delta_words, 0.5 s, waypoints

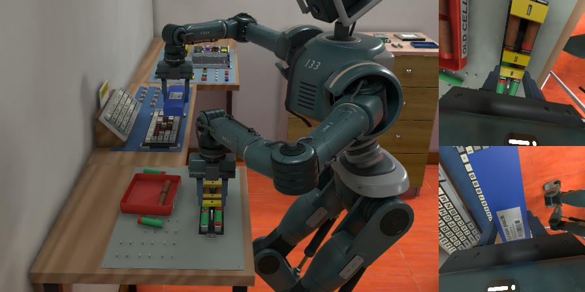R -134 579 1674, 0 100 0, 100 0 -1, 58. L -10 674 1177, 0 100 -1, 100 0 -1, 46. Base. Camera 711, 0 41 91, 100 -1 0

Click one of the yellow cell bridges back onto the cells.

R right 0 close 10 L up 19 near 17 close 10 B500500500
